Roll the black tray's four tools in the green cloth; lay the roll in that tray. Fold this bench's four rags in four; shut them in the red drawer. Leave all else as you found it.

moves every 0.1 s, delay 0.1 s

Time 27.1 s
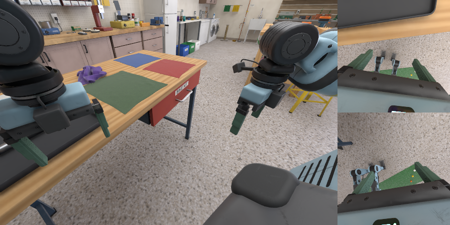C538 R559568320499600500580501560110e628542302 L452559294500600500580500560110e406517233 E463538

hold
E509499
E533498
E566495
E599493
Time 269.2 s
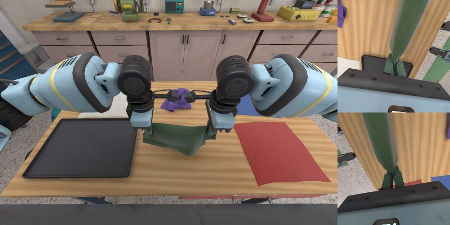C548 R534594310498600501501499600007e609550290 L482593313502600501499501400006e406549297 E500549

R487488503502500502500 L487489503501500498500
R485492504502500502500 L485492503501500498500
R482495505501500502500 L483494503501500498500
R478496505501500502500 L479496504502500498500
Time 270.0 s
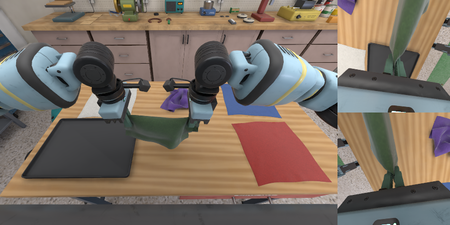C548 R513588314491599506501494600007e595547297 L462588317510599507499507400006e388548287 E500549

R463498507503500503500 L463498507502499497500
R462498507502500503500 L463498507502500497500
R463498507502500503500 L463498507502500497500e474497473
R463499507503500503500 L463499507502500498500e476496473
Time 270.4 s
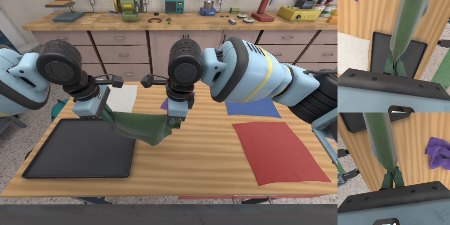C548 R497588317487599510502491600007e581547301 L446587320514599509500509400006e376549276 E500549

R464499507503500503500 L465499507502500498500
R466499507502500503500 L467500507502500498500
R467500507502500503500 L467499507503500497500
R466500507503500503500 L466499507503500497500
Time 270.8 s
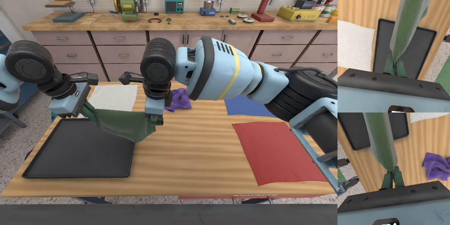C548 R482588320483598513502487599007e568547303 L431587323518598513500513401006e368548265 E500549

R465501507503500503500 L466500508502499497500
R464501508503500503500e470496499 L465501509502499498500
R465501508502500503500 L465502508503500498500
R465501508503500503500 L465502508503500497500
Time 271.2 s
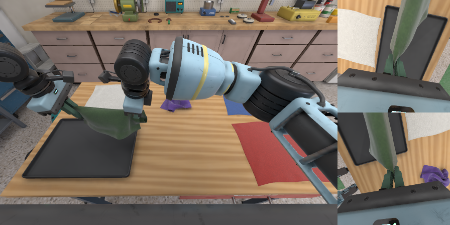C548 R468588323480597516503485599007e555546303 L418588326521597516501516401006e362548256 E500549

R467502508503500503500 L467502508502500497500
R470502507 L469502507502500498500
R474503507502500502500 L474502506502500499500
R478503506 L478502506502500499500
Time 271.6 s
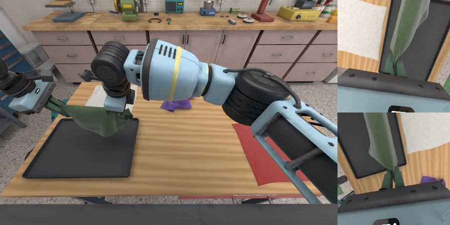C548 R455589326477595519503482598007e543547300 L405589329524595519501519402006e360548250 E500549

R484503504501500501500 L484503504
R488504503 L487504503
R491507503 L490507503
R493509502 L492509503
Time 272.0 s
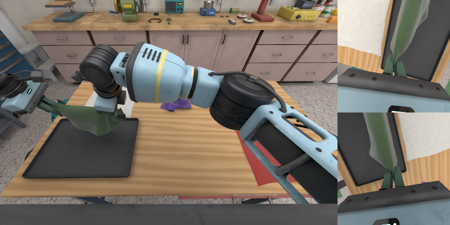C548 R449591328476595519503481598007e537548299 L399591331525595519501520402006e359549248 E500549

R494510502 L493510502
R494509502 L495509501
R496507501 L496508501
R498506501 L497506501
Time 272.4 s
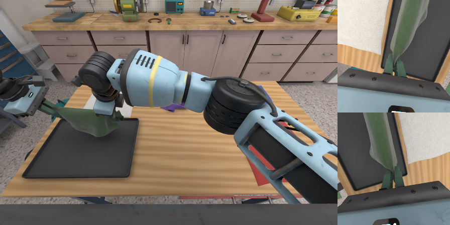C548 R446596329476595519503481598007e534550298 L397596332525595519502520402006e359550248 E500549

hold
R500501500
hold
hold
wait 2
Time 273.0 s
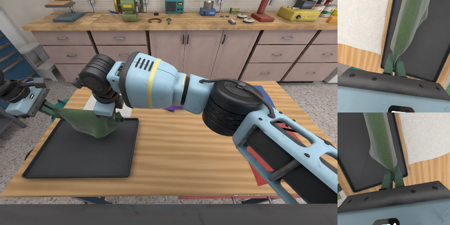C548 R446596329476595519503481598007e534550297 L396596332524595519502520402006e359550248 E500549

hold
hold
hold
hold
L500500500
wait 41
R500502499 L500502499
R500504499 L500504499
R500507498 L500507498499500499500
R500508497 L500508497
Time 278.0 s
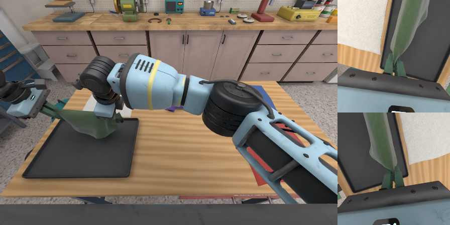C548 R446598328476595519503481598007e534551297 L396598331525595519502519402006e359550247 E500549

R500509496499500500500 L500509496
R500509496 L500509496499500500500
R500508495499500501500e502502501 L500508495
R500507495 L500507495499500500500
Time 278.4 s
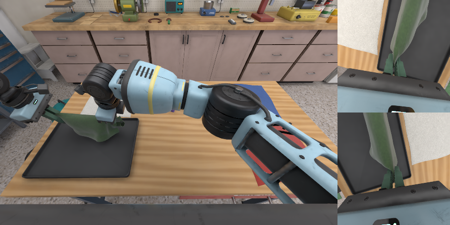C548 R446602326475595518503482598007e534553297 L396602329525595517502518402006e359551246 E500549

R501506493499499500500 L500506493499500500500
R501506491498499500500 L500506491498500500500
R500505490498500500500 L500506489498500500500
R500505489498500500500 L500505489498501500500
